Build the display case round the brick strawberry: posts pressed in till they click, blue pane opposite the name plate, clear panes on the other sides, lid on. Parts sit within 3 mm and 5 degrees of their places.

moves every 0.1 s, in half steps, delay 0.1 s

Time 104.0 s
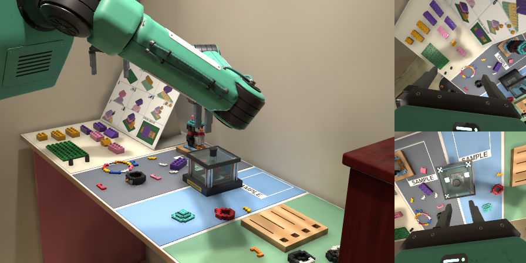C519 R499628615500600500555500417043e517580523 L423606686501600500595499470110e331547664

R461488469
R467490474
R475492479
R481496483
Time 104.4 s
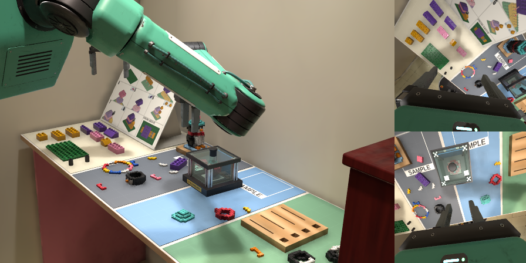C519 R490625608500600500555500417043e517582519 L423606687501600500595499470110e331547664

R488498491
hold
R499498498
hold
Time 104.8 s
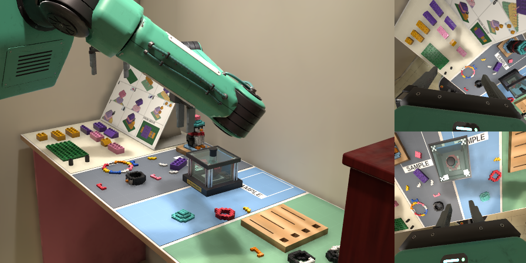C519 R488625606500600499555500417043e517582518 L423606687501600500595499470110e331547664

hold
hold
hold
hold
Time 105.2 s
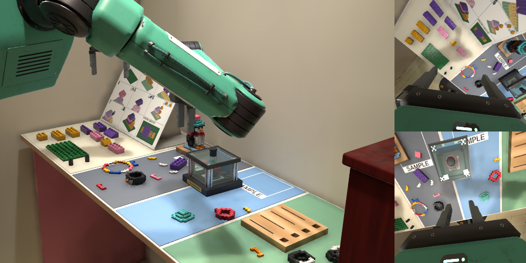C519 R488625606500600499555500417043e517582518 L423606686501600500595499470110e331547664

hold
hold
hold
hold
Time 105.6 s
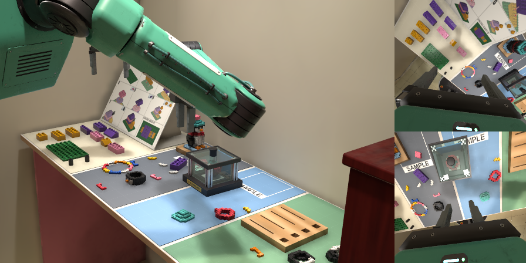C519 R488625606500600499555500417043e517582518 L423606687501600500595499470110e331547664

done
